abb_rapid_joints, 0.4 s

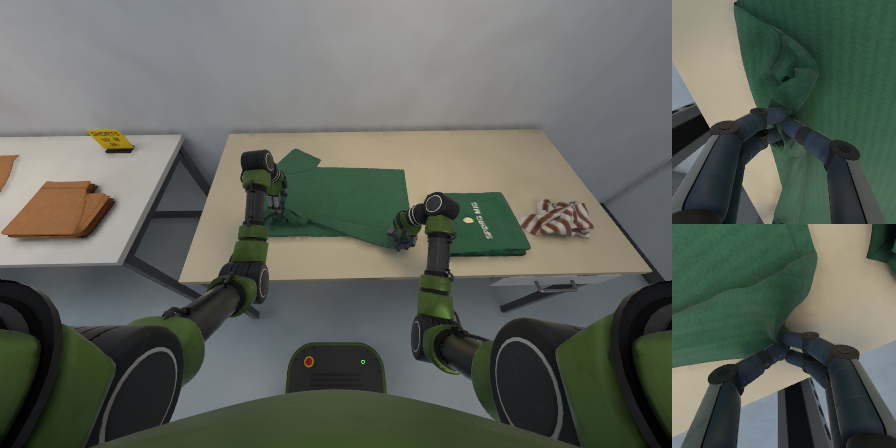R joints 10 8 102 38 -101 117, 505 -233 845, -11 0 -99, -42 -91 5, 0, tips 0 -6 141, 12 7 143, -12 7 144. L joints 1 28 82 11 -87 167, 628 210 885, -28 0 -96, 92 -27 -27, 0, tips 0 6 142, 12 -6 144, -12 -5 143. Torso joints 614. Base. Head 0 57. Camera 104 0 1606, 54 0 -84, 0 -100 0
T_ROB_R: MoveAbsJ [10.3,7.9,102.2,38.2,-101.4,117.2], vmax, fine, tool0;
T_ROB_R: g_MoveTo 0.0;
T_ROB_R: Set_thumb [0.0,-5.5,141.1];
T_ROB_R: Set_index [11.5,7.3,143.4];
T_ROB_R: Set_middle [-11.5,7.1,143.8];
T_ROB_L: MoveAbsJ [1.0,27.7,81.8,10.6,-86.8,166.6], vmax, fine, tool0;
T_ROB_L: g_MoveTo 0.0;
T_ROB_L: Set_thumb [0.0,6.0,141.6];
T_ROB_L: Set_index [11.5,-6.3,143.6];
T_ROB_L: Set_middle [-11.5,-4.6,143.5];
Set_torso [613.9];
Set_base [0.0,0.0,0.0];
Set_head [0.1,57.4];

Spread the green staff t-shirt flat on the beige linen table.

T_ROB_R: MoveAbsJ [10.4,5.7,104.2,38.6,-101.1,116.1], vmax, fine, tool0;
T_ROB_R: Set_thumb [0.0,14.2,129.0];
T_ROB_R: Set_index [11.5,-9.2,135.3];
T_ROB_R: Set_middle [-11.5,-9.3,135.6];
T_ROB_L: MoveAbsJ [1.0,25.8,85.3,10.6,-87.3,166.7], vmax, fine, tool0;
T_ROB_L: Set_thumb [0.0,-14.3,129.4];
T_ROB_L: Set_index [11.5,10.1,135.2];
T_ROB_L: Set_middle [-11.5,10.7,135.3];
Set_base [-0.1,-0.2,0.0];
Set_head [-0.1,57.5];
